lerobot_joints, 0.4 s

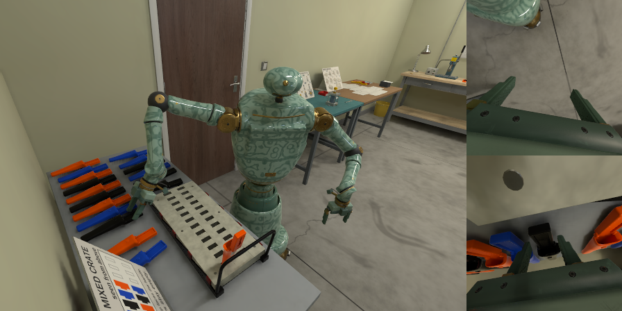R joints 13 111 -53 109 -158 40 -72, 355 -661 792, 32 -49 -81, 84 54 1, 52. L joints 9 55 -32 116 70 -94 68, 339 326 627, 0 0 -100, 0 100 0, 110. Torso joints 228. Base. Camera 1149 -399 1515, -85 16 -49, 16 99 6
{"right_j1.pos": 12.6, "right_j2.pos": 110.9, "right_j3.pos": -52.7, "right_j4.pos": 109.3, "right_j5.pos": -157.9, "right_j6.pos": 39.7, "right_j7.pos": -71.6, "right_grip.pos": 47, "left_j1.pos": 8.8, "left_j2.pos": 54.9, "left_j3.pos": -31.6, "left_j4.pos": 115.6, "left_j5.pos": 70.4, "left_j6.pos": -94.3, "left_j7.pos": 68.0, "left_grip.pos": 100, "t1.pos": 228.1, "forward.pos": 0.0, "left.pos": 0.0, "turn_left.pos": 0.0}

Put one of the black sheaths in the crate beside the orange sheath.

{"right_j1.pos": 12.2, "right_j2.pos": 109.2, "right_j3.pos": -52.5, "right_j4.pos": 108.6, "right_j5.pos": -159.4, "right_j6.pos": 40.8, "right_j7.pos": -71.6, "right_grip.pos": 40, "left_j1.pos": 8.9, "left_j2.pos": 54.9, "left_j3.pos": -31.6, "left_j4.pos": 115.5, "left_j5.pos": 70.4, "left_j6.pos": -94.3, "left_j7.pos": 68.0, "left_grip.pos": 100, "t1.pos": 228.2, "forward.pos": 0.0, "left.pos": 0.0, "turn_left.pos": 0.0}
